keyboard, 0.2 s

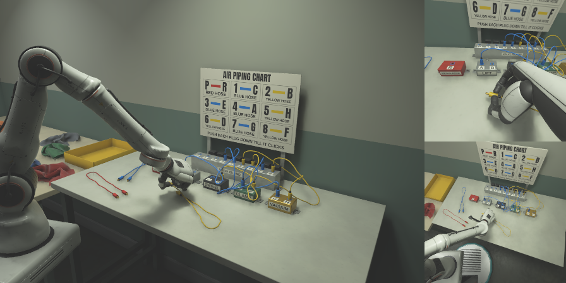R -162 565 1175, -28 87 41, 81 -1 58, 0, tips 25 51 154, 26 79 157, 9 64 88, -14 61 79, -31 59 72. Base. Camera 596, 0 30 95, 100 -1 0

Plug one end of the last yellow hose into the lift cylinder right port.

> r5 l1
